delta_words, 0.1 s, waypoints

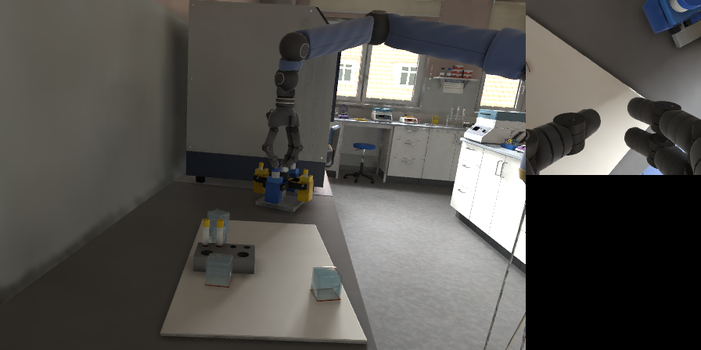R 76 239 1192, 2 100 0, 83 -1 55, 23, tips 0 -24 177, 15 22 178, -15 22 178. Base. Camera 463, 2 24 97, 100 -7 0

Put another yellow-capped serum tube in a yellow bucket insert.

R left 30 up 1 near 54 ccw 5 close 1t500500500i500500500m500500500 B500500500
